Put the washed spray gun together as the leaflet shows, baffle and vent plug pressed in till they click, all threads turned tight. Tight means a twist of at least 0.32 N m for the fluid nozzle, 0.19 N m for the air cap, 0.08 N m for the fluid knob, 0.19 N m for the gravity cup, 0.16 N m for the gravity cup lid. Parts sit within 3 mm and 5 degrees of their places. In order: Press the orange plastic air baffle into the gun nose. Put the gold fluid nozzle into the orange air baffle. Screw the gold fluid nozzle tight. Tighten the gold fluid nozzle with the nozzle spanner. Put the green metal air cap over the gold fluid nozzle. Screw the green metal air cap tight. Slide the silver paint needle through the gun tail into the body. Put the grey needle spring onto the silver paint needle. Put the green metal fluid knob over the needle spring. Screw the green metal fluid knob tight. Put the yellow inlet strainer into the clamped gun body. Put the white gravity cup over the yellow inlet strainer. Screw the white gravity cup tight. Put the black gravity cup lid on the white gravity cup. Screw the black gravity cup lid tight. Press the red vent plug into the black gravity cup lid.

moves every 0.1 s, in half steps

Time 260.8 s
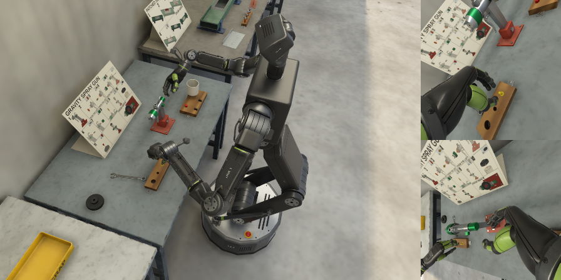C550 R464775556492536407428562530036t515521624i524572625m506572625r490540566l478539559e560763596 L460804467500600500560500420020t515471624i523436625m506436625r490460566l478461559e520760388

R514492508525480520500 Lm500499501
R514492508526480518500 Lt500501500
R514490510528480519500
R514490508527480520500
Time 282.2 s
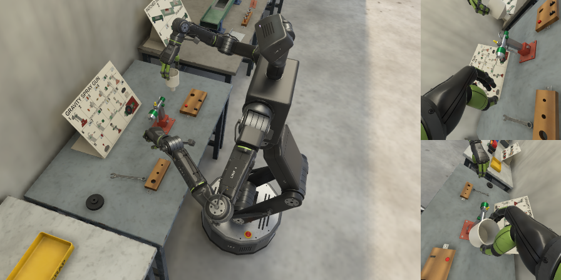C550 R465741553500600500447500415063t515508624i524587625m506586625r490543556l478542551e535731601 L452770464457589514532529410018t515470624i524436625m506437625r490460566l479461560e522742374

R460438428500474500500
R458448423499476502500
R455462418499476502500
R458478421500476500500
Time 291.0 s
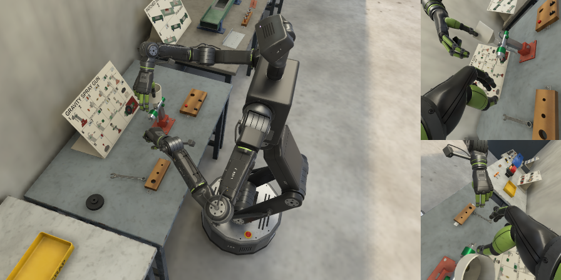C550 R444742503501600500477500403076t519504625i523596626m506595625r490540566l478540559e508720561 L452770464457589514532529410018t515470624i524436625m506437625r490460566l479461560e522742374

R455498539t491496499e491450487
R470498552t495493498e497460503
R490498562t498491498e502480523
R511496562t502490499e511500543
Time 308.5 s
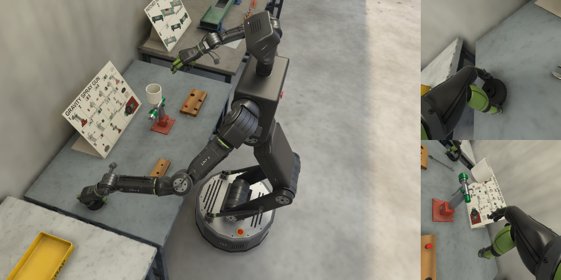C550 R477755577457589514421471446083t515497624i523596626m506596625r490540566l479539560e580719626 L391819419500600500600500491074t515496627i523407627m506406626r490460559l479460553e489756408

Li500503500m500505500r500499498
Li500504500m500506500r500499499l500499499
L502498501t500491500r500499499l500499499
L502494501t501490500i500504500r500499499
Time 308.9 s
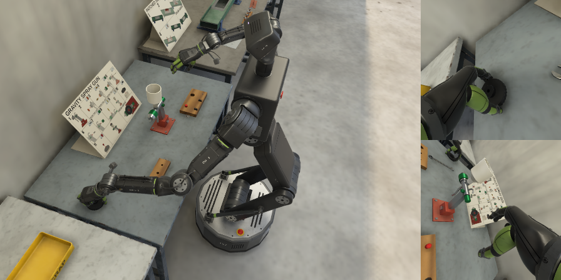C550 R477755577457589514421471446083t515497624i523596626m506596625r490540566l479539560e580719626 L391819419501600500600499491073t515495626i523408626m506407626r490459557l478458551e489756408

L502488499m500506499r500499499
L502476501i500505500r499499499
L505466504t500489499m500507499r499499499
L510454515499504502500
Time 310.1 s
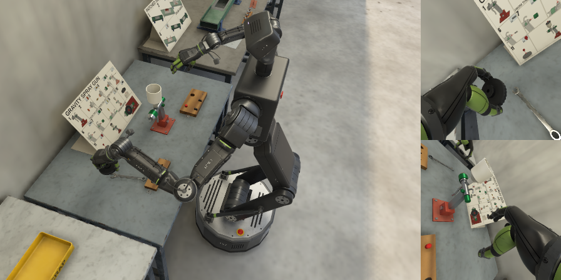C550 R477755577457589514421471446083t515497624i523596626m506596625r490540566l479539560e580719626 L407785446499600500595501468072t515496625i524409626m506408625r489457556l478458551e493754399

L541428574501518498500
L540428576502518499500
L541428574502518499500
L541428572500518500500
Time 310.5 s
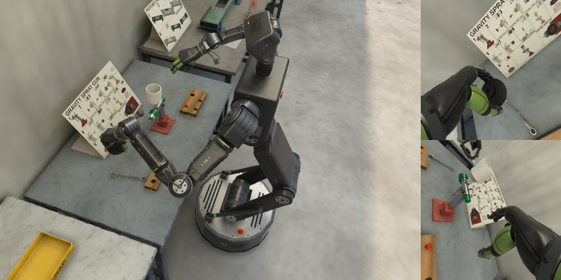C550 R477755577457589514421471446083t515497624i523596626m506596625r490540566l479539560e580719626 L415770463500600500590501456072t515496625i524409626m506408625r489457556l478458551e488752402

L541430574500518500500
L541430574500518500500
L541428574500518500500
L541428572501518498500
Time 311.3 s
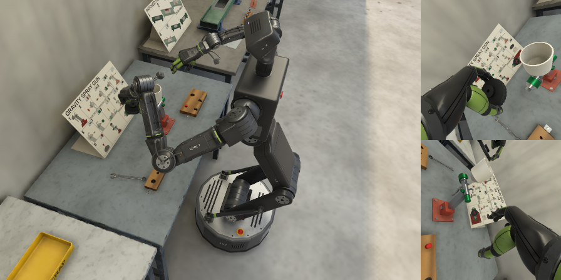C550 R477755577457589514421471446083t515497624i523596626m506596625r490540566l479539560e580719626 L432742493499600500576500435072t515496625i524409626m506408625r489457556l478458551e472742423

L545450582502518501500e470464560
L548460585501518498500e472456554
L550466587501518498500e476462560
L546476580502516501500
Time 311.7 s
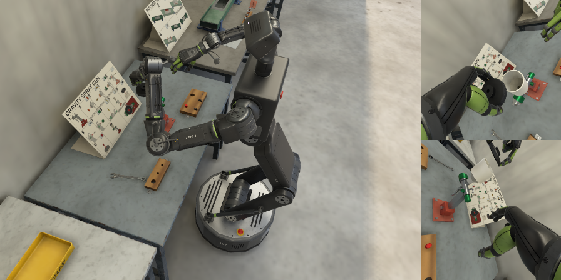C550 R477755577457589514421471446083t515497624i523596626m506596625r490540566l479539560e580719626 L443733514500600500565500424072t515496625i524409626m506408625r489457556l478458551e466734437

L539488567502514501500
L528502548500510500500
L517514528500506500500
L507516510
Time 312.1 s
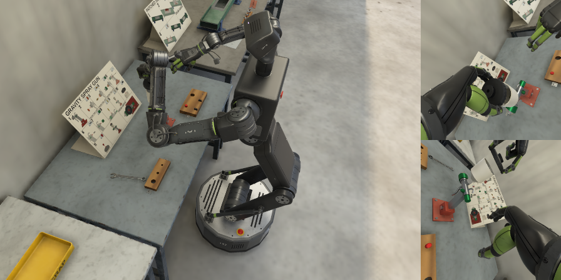C550 R477755578457589514421471446083t515497624i523596626m506596625r490540566l479539560e580719626 L448733523500600500560500420072t515496625i524409626m506408625r489457556l478458551e466734445

L504514501
L503508497502500501500
hold
hold
Lt501485500i498507500m500508499
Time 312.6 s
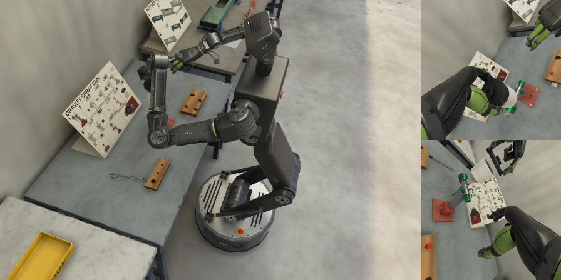C550 R477755577457589514421471446083t515497624i523596626m506596625r490540566l479539560e580719626 L449736524500600501560501420072t515496625i524409626m506408625r489457556l478458551e466735445

hold
hold
L501498496
L502498494
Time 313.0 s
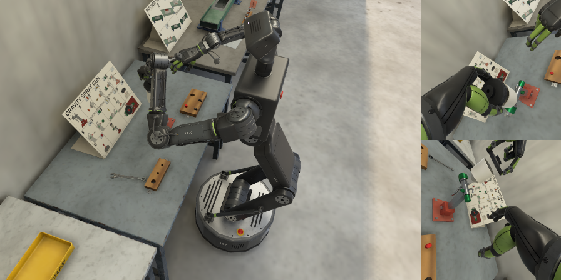C550 R477755577457589514421471446083t515497624i523596626m506596625r490540566l479539560e580719626 L449736524500600501560501420072t516496625i523409625m506408625r489457556l478458551e466735445

L502498494
hold
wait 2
L501500498
L502502499
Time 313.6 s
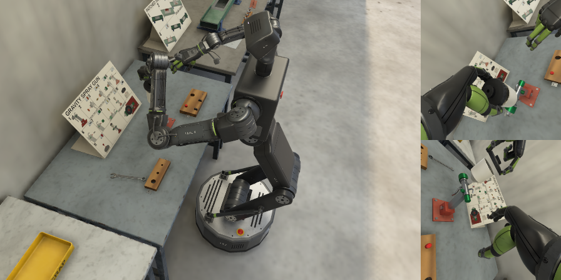C550 R477755577457589514421471446083t515497624i523596626m506596625r490540566l479539560e580719626 L449736523500600501560501420072t516496625i523409625m506408625r489457556l478458551e466736445

L504504499498500501500
L504506499
L504506499499500502500t499485500i500507501
L504508499499500504500
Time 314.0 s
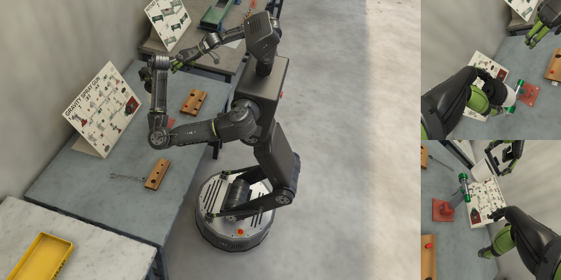C550 R477755577457589514421471446083t515497624i523596626m506596625r490540566l479539560e580719626 L449738524498600499560501420072t515496625i523409626m506408625r489457556l478458551e467736445

L504508499497500503500
L504508499
L504508501498500501500
L502508499
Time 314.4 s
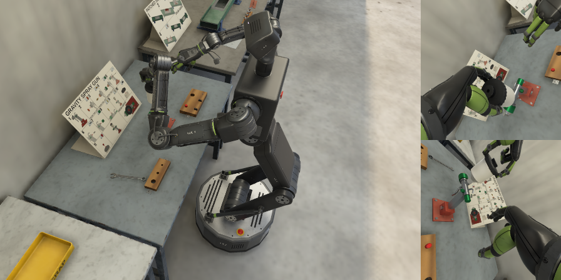C550 R477755577457589514421471446083t515497624i523596626m506596625r490540566l479539560e580719626 L450740524497600497560500420072t515496625i523409626m506408625r489457556l478458551e467737445

L502508499
L501508496
L501508496
L501508496
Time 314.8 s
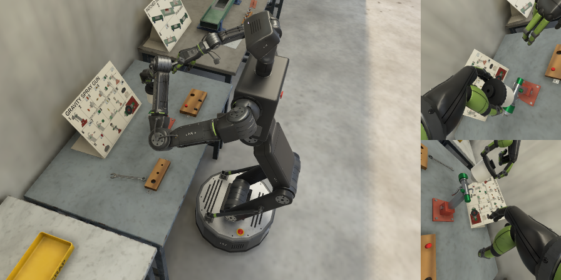C550 R477755577457589514421471446083t515497624i523596626m506596625r490540566l479539560e580719626 L450742524497600497560500420072t515496625i523409626m506408625r489457556l478458551e467738445

L503508497
L503510497
L501498496
hold
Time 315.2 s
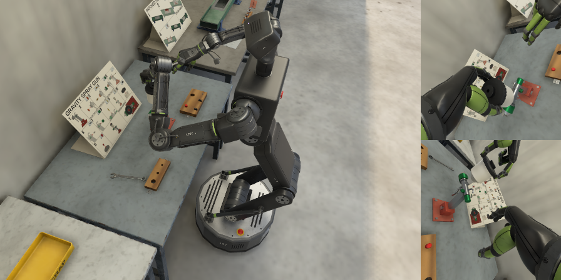C550 R477755577457589514421471446083t515497624i523596626m506596625r490540566l479539560e580719626 L450742524496600498560500420072t514495625i523409626m506408625r489457556l478458551e467738444

hold
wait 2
Lt501486499
L501498496498516499500
L501500496496552499500
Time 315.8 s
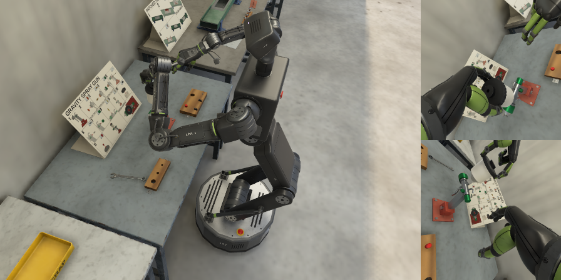C550 R477755577457589514421471446083t515497624i523596626m506596625r490540566l479539560e580719626 L450742524496600497559500419072t515495625i523409626m506408625r489457556l478458551e467738444

L501500496496582499500
L501500496497594497500
L501500496495596496500
L501500498495594496500
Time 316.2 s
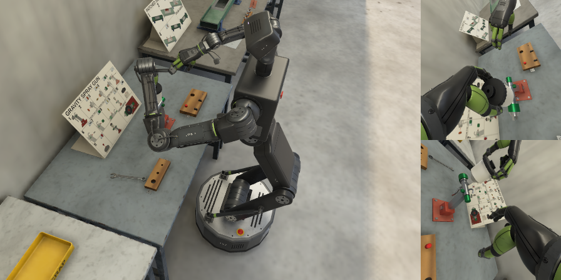C550 R477755577457589514421471446083t515497624i523596626m506596625r490540566l479539560e580719626 L449742524496600498494498400072t516496625i523409626m506408624r489457556l478458551e466736443

L501502498494596498500
L501500498496578499500
L502498499498540499500
L502498499498512501500
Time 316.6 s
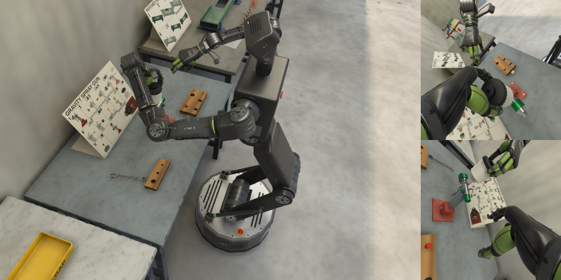C550 R477755578457589514421471446083t515497624i523596626m506596625r490540566l479539560e580719626 L449743524497600499444497417072t516496625i523409626m506409624r489457556l478458551e465731450

Lt499484500i500506500
hold
Lt499491500i500503500m500504500
Lt500499500i500500501m500501500
Lt500502500i500498500m500498500
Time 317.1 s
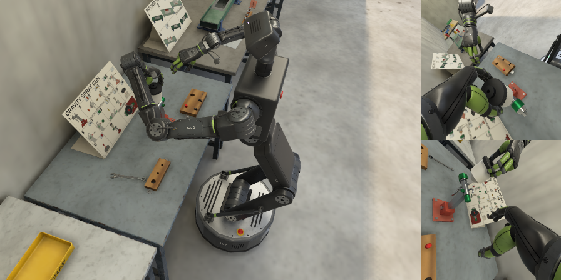C550 R477755577457589514421471446083t515497624i523596626m506596625r490540566l479539560e580719626 L449743524497600498443497418073t516497624i523409626m506409624r489457556l478458551e465730451

Lt500504500i500496500m500496500
Lm500496500
L501498496i499500500
Lt500501500i500501500r500502503l500500502
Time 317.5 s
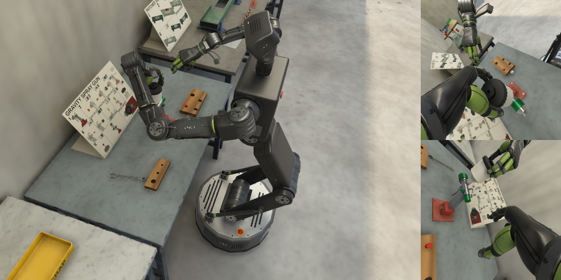C550 R477755578457589514421471446083t515497624i523596626m506596625r490540566l479539560e580719626 L449743525496600498443496418081t516501624i523406626m506405624r489457556l478458551e465730451

Li500499500m500499501r500502506l501502505
L503498497500492500500t499504500i501495500m500496501r500501504l500501503
L502498499502478501500r500500506l501502505
L494498513502466501500
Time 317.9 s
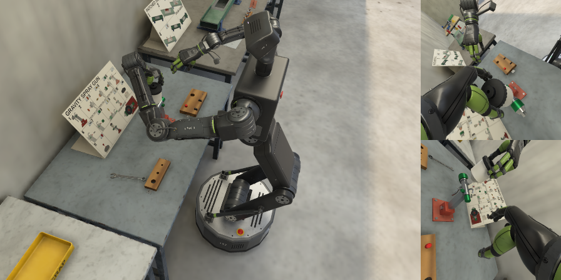C550 R477755577457589514421471446083t515497624i523596626m506596625r490540566l479539560e580719626 L450743525496600497450496414088t515505624i524402626m506402625r490459562l478460555e465731450

L478500541502462501500r500500504l501501504
L470498562502464501500
L471498564502466501500e497472532
L484498562501464502500t502492502e497474524
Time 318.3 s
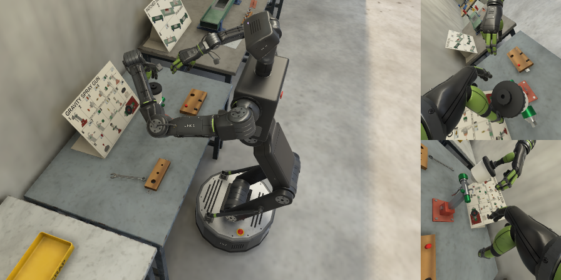C550 R477755577457589514421471445083t515497624i523596626m506596625r490540566l479539560e580719626 L443743535497600497475496403096t510512622i524401626m506401625r490459565l479461559e465728455

L500498556503464503500t506490503
L518498547504464501500t508490503
L532500534502464501500t511493502
L539504517502462501500t512498501
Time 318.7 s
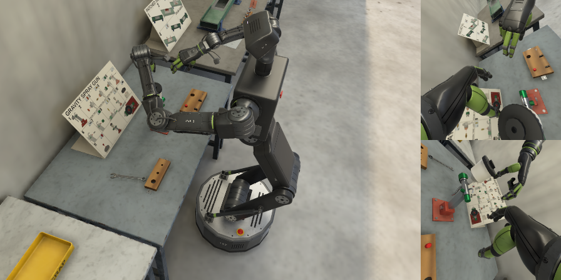C550 R477755578457589514421471446083t515497624i523596626m506596625r490540566l479539560e580719626 L445743546497600497501497400082t510498625i524401626m506401625r490459566l479461559e465727460

L540504499504462501500t511504500
L535502479503462503500t506506499
L529500465502464501500t503507499
L518500451500464500500t500508499
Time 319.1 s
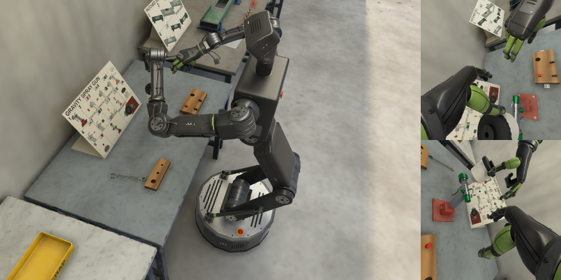C550 R477755577457589514421471446083t515497624i523596626m506596625r490540566l479539560e580719626 L452744544496600498529499404083t522499625i524401626m506401625r490459566l479461559e466731455

L506500443500464500500t497508499
L493498440500466500500t494507499
L474496438502466501500t493505499
L462496445502470501500t492502499
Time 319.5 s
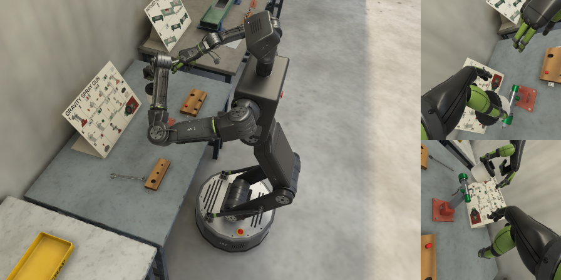C550 R477755577457589514421471446083t515497624i523596626m506596625r490540566l479539560e580719626 L451744532496600498553500415093t522510624i524401626m506401625r490459566l479461559e466734446

L452496459500484500500t491498500
L447494476500494500500t491495500
L445494495t493492501
L448494514t497490502
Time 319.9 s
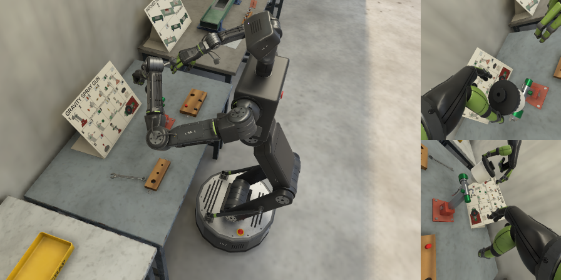C550 R477755577457589514421471445083t515497624i523596626m506596625r490540566l479539560e579719626 L440744525497600498561500420095t510511622i524401626m506401625r490459566l479461559e465733442

L458496531t501491502
L471496544t504492502
L485496552t507493502
L501498554t508495502
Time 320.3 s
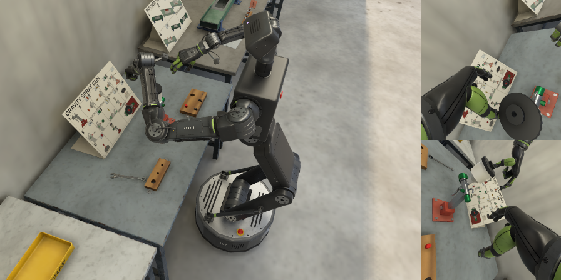C550 R477755577457589514421471446083t515497624i523596626m506596625r490540566l479539560e580719626 L432744533497600497560500420086t508502624i524401626m506401625r490459566l479461559e465730450

L520498554t509498501
L534500547t510502501
L548502535t511506500
L555502518t508509499
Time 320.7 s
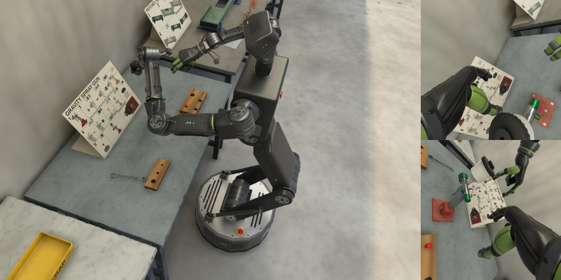C550 R477755578457589514421471446083t515497624i523596626m506596625r490540566l479539560e580719626 L437744544496600498560500420079t516496626i524401626m506401625r490459566l479461559e466729457

L556502500t505511499
L553502484t501512498
L545500467t497510498
L534500456t495507498e497506466
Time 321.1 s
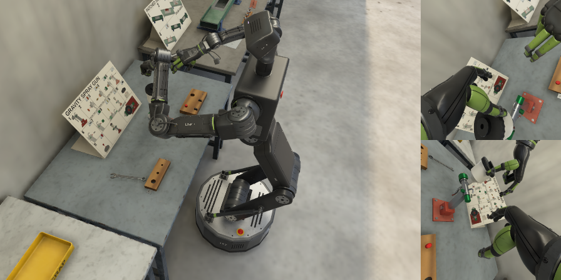C550 R477755577457589514421471446083t515497624i523596626m506596625r490540566l479539560e580719626 L448745541496600498560501420089t523505625i524401626m506401625r490459566l479461559e466733455

L519498449498502499500t493506498
L507496440t492503499
L498496429t491501499
L494496434t493499500
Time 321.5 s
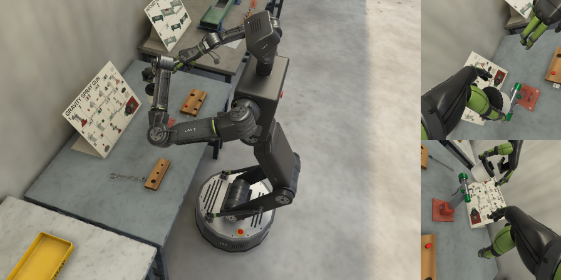C550 R477755577457589514421471446083t515497624i523596626m506596625r490540566l479539560e579719626 L450744528496600497560500420094t515510623i524401626m506401625r490459566l479461559e466734444

L496496463t498497501
Lt501496501
Lt502496501
Lt502494501i500503500m500505500
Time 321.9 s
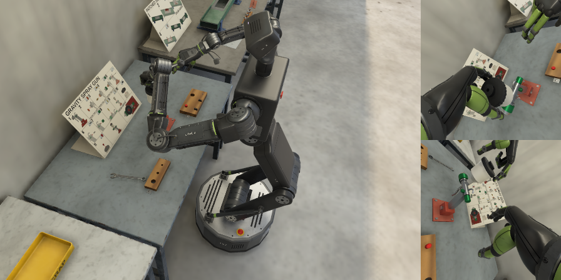C550 R477755577457589514421471446083t515497624i523596626m506596625r490540566l479539560e580719626 L450744524496600497560500420090t514506624i524401626m506401625r490459566l479461559e466735440

Lt501495500
Lt500495500i500503499m500505500
Lt500496500i500503500m500505500
Lt500496500i500503500m500505500
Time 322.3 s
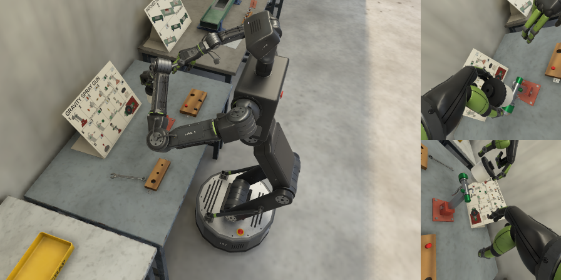C550 R477755577457589514421471446083t515497624i523596626m506596625r490540566l479539560e580719626 L450744524496600497560500420078t515499625i524406626m506407625r490459566l479461559e466735440

Lt500496500i500505500m500499500
Lt500496500i500504500m500499500
L503498497t500501500i500499500m500501500
Lt500495500i500502500m500504500
Lt501488501i500506501m500507500r500500497l500500498
Lt501484500i499508501m500509500l501500497
Lr500500497
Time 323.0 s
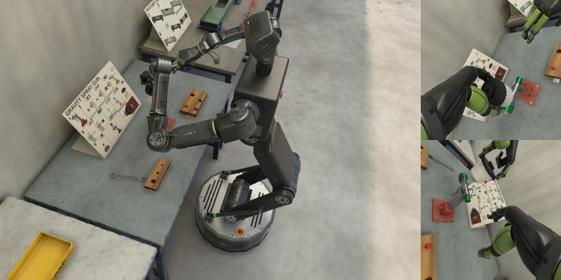C550 R477755577457589514421471446083t515497624i523596626m506596625r490540566l479539560e580719626 L450744524496600497560500420072t515495625i524408626m506408625r490459563l479461558e466735440

L503498497500512500500i499508500m500509499r500500497l501499497
L501498496498538499500
L501498496499558498500r500500497l500500498
L501498496499566498500t499485499r500499497l500500498
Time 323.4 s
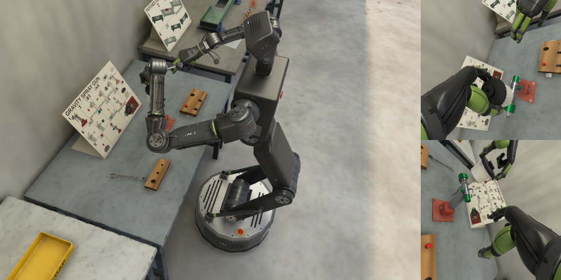C550 R477755577457589514421471446083t515497624i523596626m506596625r490540566l479539560e580719626 L449744524496600497544499410072t517495625i523408625m505408625r490459561l479460555e466734438

L503498497498556499500
L503498497500530500500t496485500i501508501r500499497l500499498
hold
Lt494485500r500499498
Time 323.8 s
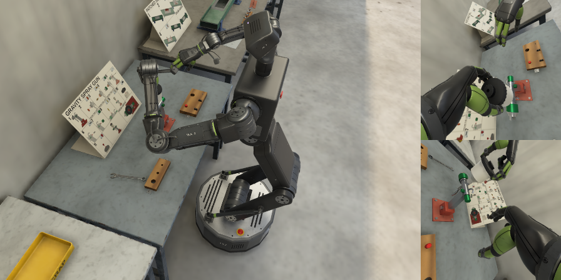C550 R477755577457589514421471446083t515497624i523596626m506596625r490540566l479539560e580719626 L449744524496600498514498401072t518495625i523408626m505409625r490459557l478460552e466734438

Lt494485499l500499499
L503498497498516499500
L503498497496548499500
L501498498498558499500
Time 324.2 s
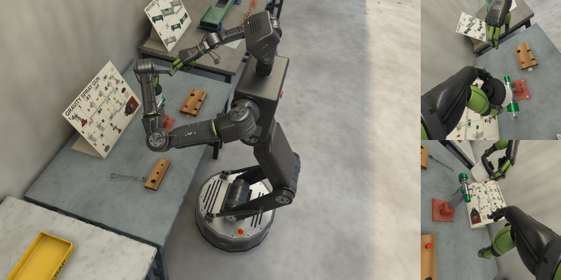C550 R477755577457589514421471446083t515497624i523596626m506596625r490540566l479539560e580719626 L450744524496600497493497400071t517495625i524409626m505409625r490458556l478458551e466733439

L499496498500534500500
Lt491485499m502508500r500499500
hold
Lt488485499
R501500496t500503500m500499500 Lt494492500i500503500m501504500
R501504496501500498500t500508501i500497500m500496500r500500499l500500498 Lt500499500i500501500m500501500
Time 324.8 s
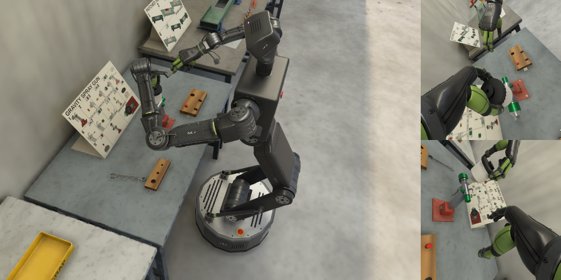C550 R477755577457589514421471446083t515497624i523596626m506596625r490540566l479539560e580719626 L450744524496600498485497401071t519495625i524409626m505409625r490457556l478458551e465732440

R504510495499500496500t500502500i500499500m500499500r499500500l500500499 Lt500501500i500499500m500499500
R504516495497502495500t500507501i500496501m500496500r500500499 Lt500501500i500499500
R506524493498502493500t500499500i501500500m500499500r500500501l500500501 Lt499501500i500498500m500498500
R507530492496502491500t500505500i500497500m500496500r500500499l500501500 Lt499502500i500497500m500497500
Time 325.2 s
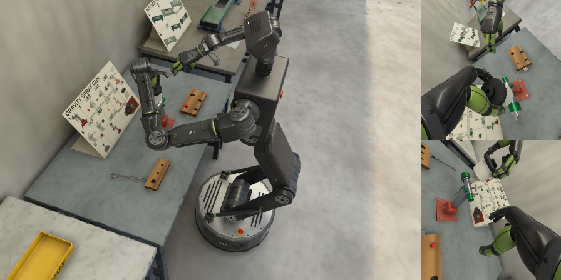C550 R478759577461591513420473447073t515504625i524592626m506592625r490540565l479539559e579720626 L449744524496600498485497401075t520497625i524407626m505407625r490457556l478458551e465732441

R507532492497502489500t500500499m500496500r500500501l500500501 Lt498507500i500495500m500495500r500502502l500501502
R506532493497502489500t500501499i500497499 Lt497506500i500497500m501496500r500501503l501502503
R506534493496502491500t500502500i500497500m500496500 Lt496505500i500498500m501497500r500502507l501502505
R507534492495502490500t500503500i500496500 L503494497i500499500l500501503
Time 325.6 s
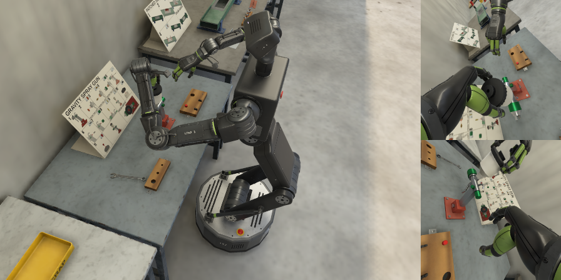C550 R479766576468594511417478448069t515505624i524590625m506588625r490540566l478539560e577723625 L449744524496600498484497401086t518503625i524403626m506403625r490458559l478460554e465732441

R507532492497502489500t500505500i500495500m500495500 L503486497r500500504l500500502
R507534492497502489500 L502476494r500500502l500500502
R507534492496502491500t500504500i500496500m500495500 L500470485501498502500r500500502
R507534492496502491500t500500499i500499500m500499500 L499466468505492506500l500500502
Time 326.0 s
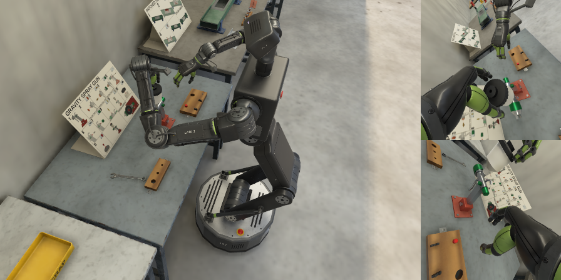C550 R480775574476597508415483450058t515511624i524584625m506582625r490540566l478539560e575726625 L449740523496600498485497401088t516505625i524402626m506402625r490459564l478461557e465730440

R506532493497502489500t500505500i500497500m500497500r500500499l501500499 L496468443508488509500r500500502
R507532492497502489500t500503500i500497500m500496500r499500500 L494474419511482514500l501500502
R507534490497502489500t500505500i500495500m500495500 L492484406512478516500
R507534492497502489500t500504500i500495500m500495500 L492496400514476517500
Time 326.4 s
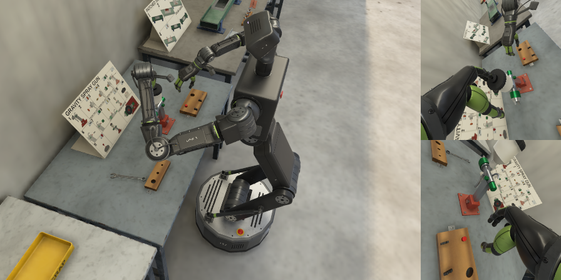C550 R481782573484598506413489452051t515514624i524581625m506579625r490540566l479539559e573729624 L448735511488599503495503400088t516505625i524402626m506402625r490459566l479461559e467732424

R506532493495502490500t500504500i500495500m500495500 L491512402514476517500
R506534493495502490500t500504500i500495500m500496500r501500500 L492528406513476518500
R506534493496502491500t500504500i500495500m500495500 L492544412513476518500
R506534493497502489500t500504500i500495500 L492558414514476517500
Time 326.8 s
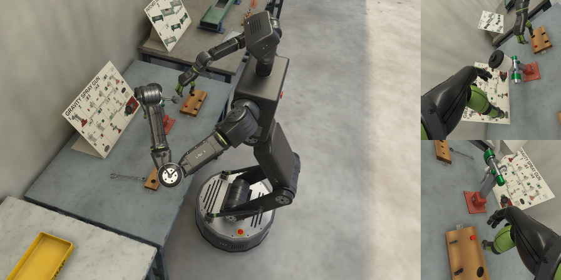C550 R483791571493600502412494454038t515519624i524574625m506572625r490540566l479539559e570732623 L444740488472595511515516402088t516505625i524402626m506402625r490459566l479461560e481738400

R506536493496502491500t500504500i500495500m500496500l500500501 L494560419512476516500
R506540495498502493500t500504500i500496500 L496554428512478516500
R505542497498502493500t500504500i500497500m500498500 L497544445509484513500
R504538499t500501500i500499500 L498530464506490508500
